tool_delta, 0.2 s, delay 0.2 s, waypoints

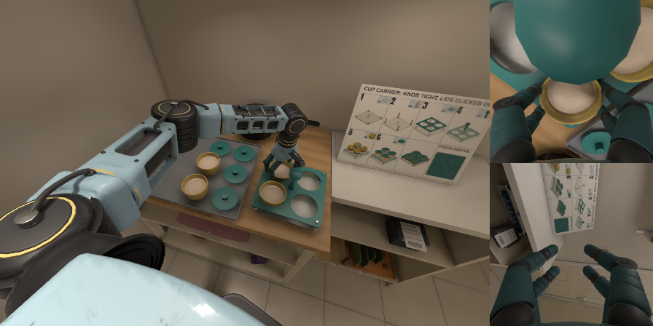R 538 381 83, 44 20 88, 9 -98 18, 36, tips 19 -26 131, 19 26 131, -19 26 131, -19 -26 131. L 131 535 438, 0 100 0, -91 0 -42, 73, tips 19 45 131, 19 -45 131, -19 -44 131, -19 44 131. Base. Head 32 49. Camera 1010, 0 75 66, 100 0 0

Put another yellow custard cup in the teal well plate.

R500500500500500500499t500500500i500500500m500500500r500500500 L500500502500500500504t500503500i500497500m500497500r500504500 B500500500 E498499
